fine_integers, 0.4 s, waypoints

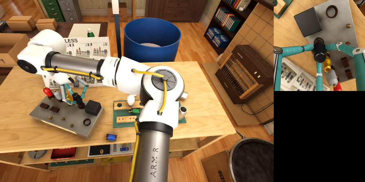R 627 -242 138, 1 3 -100, 17 99 3, 34, tips 0 -22 198, 20 12 199, -21 12 200. Base. Camera 185 -302 674, 50 -33 -80, -50 -87 4
62745,-24236,13778,2658,31205,421,3353,0,-2240,19824,1955,1207,19937,-2100,1188,19957,0,0,0

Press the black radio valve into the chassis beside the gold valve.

62793,-24379,12675,2647,31141,654,1900,0,-231,19234,-800,-317,18754,719,-417,18753,-2,73,1
